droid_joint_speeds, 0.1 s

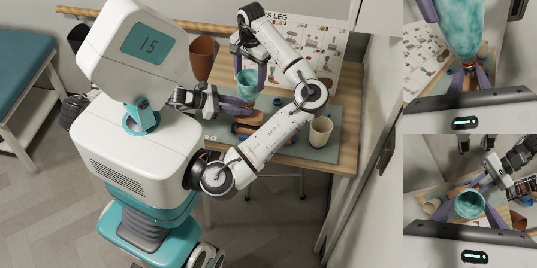R joints 112 27 -89 86 -71 103 -104, 470 -116 299, 0 0 -100, 25 97 0, 85. L joints 48 28 -70 119 -158 43 36, 468 -112 159, 52 -76 -38, -82 -57 1, 33. Torso joints 375. Base. Camera -400 -527 1285, 49 35 -80, 51 -86 -7

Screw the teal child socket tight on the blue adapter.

[0.10, 0.00, -0.16, -0.01, 0.10, -0.10, 2.09, 0.36, 0.00, 0.00, 0.00, 0.00, 0.00, 0.00, 0.00, 0.81, 0.000, 0.000, 0.000, 0.00]
